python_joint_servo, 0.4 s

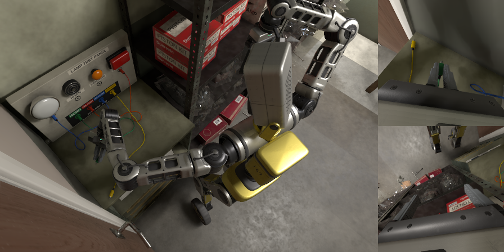R joints 156 37 -108 100 144 -103 62, 301 -145 419, 2 2 -100, 0 100 2, 110. L joints 90 74 -102 87 -121 108 132, 357 582 95, -35 59 -73, 86 52 0, 12. Torso joints 417. Base. Camera -114 488 1094, 36 -30 -89, -54 -84 7
right.servo_j([2.720, 0.644, -1.886, 1.743, 2.516, -1.805, 1.079])
right.gripper.move(0.110)
left.servo_j([1.564, 1.288, -1.772, 1.513, -2.109, 1.892, 2.308])
left.gripper.move(0.012)
torso.move(0.417)
base.move(0.000, 0.000, 0.000)

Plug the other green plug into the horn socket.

left.servo_j([1.619, 1.452, -1.719, 1.794, -2.253, 1.642, 1.838])
left.gripper.move(0.000)
